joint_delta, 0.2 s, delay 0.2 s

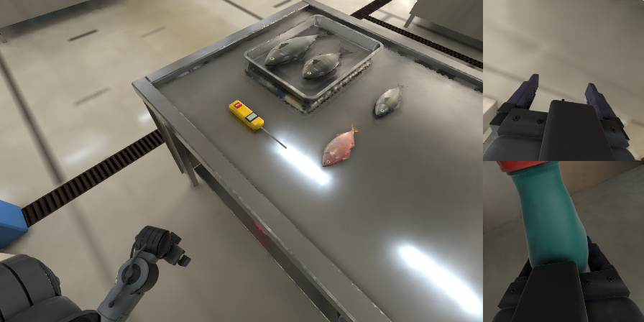R joints 6 -1 10 56 30 5 13, 537 -462 155, 71 -62 -34, -66 -75 0, 74. L joints -46 -6 6 135 12 -89 -20, 172 282 250, 0 0 -100, 0 -100 0, 94. Torso joints 116. Base. Head 33 59. Camera 216 38 1028, 43 28 -86, 55 -83 0

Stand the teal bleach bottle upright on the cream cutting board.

R459495488559494483492490 L499500500500500501500500 B500500500
